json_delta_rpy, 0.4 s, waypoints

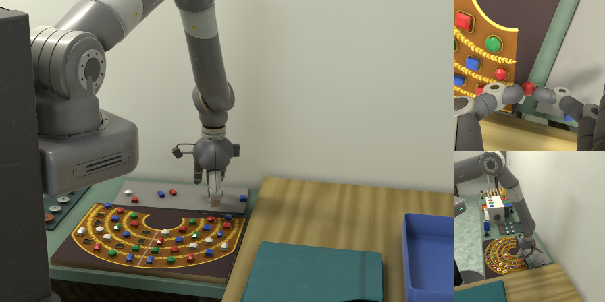R 583 190 56, 1 1 -100, 59 81 1, 12, tips 0 -20 158, 30 116 164, 0 16 160, -30 118 163. Base. Camera -590 -1088 892, 64 67 -37, 73 -68 2

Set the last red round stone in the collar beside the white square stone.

{"arm": {"position": {"x": -96.1, "y": 5.1, "z": 7.9}, "rotation": {"roll": -0.2, "pitch": 0.4, "yaw": 0.0}, "grip": 0.07, "thumb": {"thumb_x": 0.0, "thumb_y": -0.1, "thumb_z": -1.2}, "index": {"index_x": 0.0, "index_y": 4.5, "index_z": -4.4}, "middle": {"middle_x": 0.0, "middle_y": -1.9, "middle_z": -0.9}, "ring": {"ring_x": 0.0, "ring_y": -0.2, "ring_z": 0.2}}}
